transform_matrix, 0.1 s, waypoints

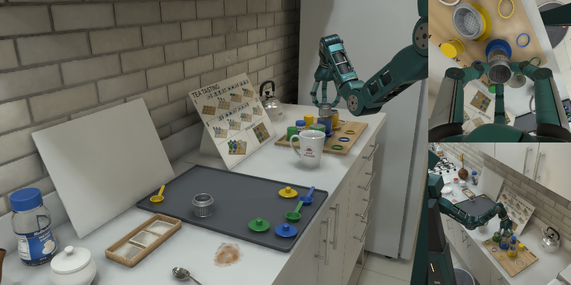R 46 -529 156, 0 1 -100, 45 89 1, 44, tips 0 -29 153, 27 15 153, -27 16 153. Base. Camera 899 746 539, -27 -90 -34, -95 30 -5
matrix: -0.893 0.451 0.000 0.046 0.451 0.893 0.012 -0.529 0.006 0.011 -1.000 0.156; gripper: 0.044; thumb: 0.000 -0.029 0.153; index: 0.027 0.015 0.153; middle: -0.027 0.016 0.153
base: 0.000 0.000 0.000

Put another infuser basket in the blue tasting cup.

matrix: -0.890 0.457 -0.006 0.042 0.457 0.890 0.007 -0.531 0.009 0.003 -1.000 0.151; gripper: 0.030; thumb: 0.000 -0.019 0.149; index: 0.015 0.008 0.148; middle: -0.014 0.008 0.148
base: 0.001 0.000 0.000
